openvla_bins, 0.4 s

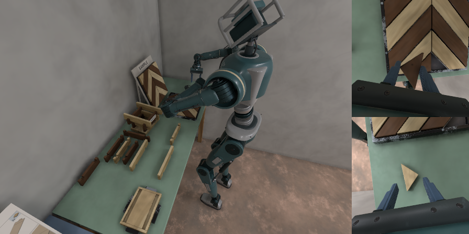R 179 -324 1573, -6 94 33, -98 -12 17, 59. L 127 -90 1269, -17 60 78, 55 -60 58, 45. Base. Camera 837, -2 -77 -64

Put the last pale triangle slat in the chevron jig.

128 128 128 128 128 128 138 142 119 151 129 82 89 83 128 128 128
